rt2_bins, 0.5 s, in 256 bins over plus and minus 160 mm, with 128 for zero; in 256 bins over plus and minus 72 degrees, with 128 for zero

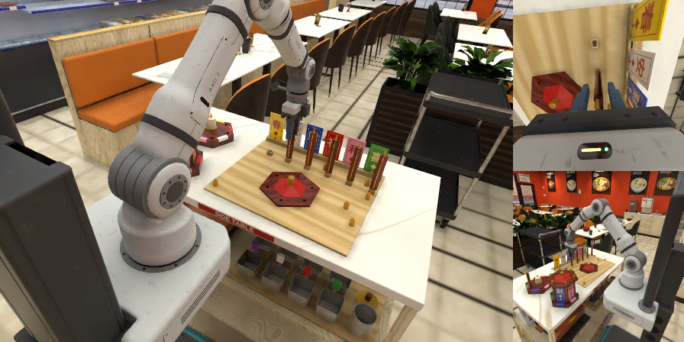R 644 -50 1023, 1 0 -100, 100 -6 1, 34. Base. Camera -255 -366 1528, 73 36 -58, 48 -88 6

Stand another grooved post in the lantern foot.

0 128 128 126 128 128 128 240 128 128 128
